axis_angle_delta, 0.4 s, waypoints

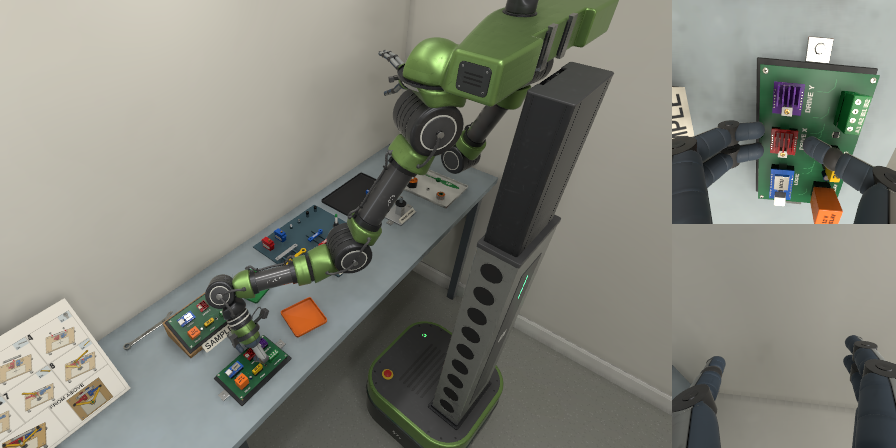R 614 -312 464, 96 -17 -21, 20 -3 98, 126, tips 0 -75 146, 12 74 147, -12 74 147. L 281 652 25, 3 0 -100, -100 -5 -3, 36, tips 0 27 129, 12 -27 130, -12 -27 130. Base. Camera -357 946 1077, 53 -54 -65, -72 -70 -1

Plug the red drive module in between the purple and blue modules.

right position: 0.0 0.0 0.0; rotation: 0.85 0.53 0.00 0.1; index: 0.0 0.0 0.0; middle: 0.0 0.0 0.0
left position: 0.0 -0.1 2.0; rotation: 0.87 -0.49 0.00 3.0; gripper: 3.6; thumb: 0.0 0.0 0.0; index: 0.0 0.0 0.0; middle: 0.0 0.0 0.0
base: 0.0 0.0 0.0
